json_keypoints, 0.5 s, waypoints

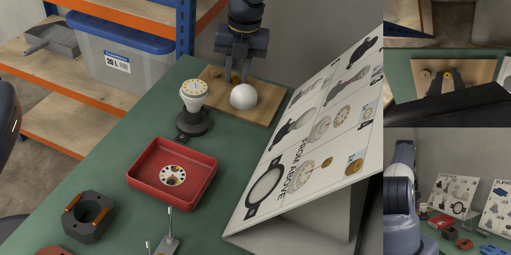R 595 311 22, 0 -1 -100, 99 -15 0, 26. Camera 493 -394 547, 1 71 -70, 100 3 3
{"arm": {"points": [595.4, 312.2, 141.5, 572.3, 314.5, 21.6, 617.7, 307.8, 21.5]}}

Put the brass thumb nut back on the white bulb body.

{"arm": {"points": [595.3, 311.6, 141.3, 580.3, 313.4, 21.3, 609.9, 309.0, 21.3]}}
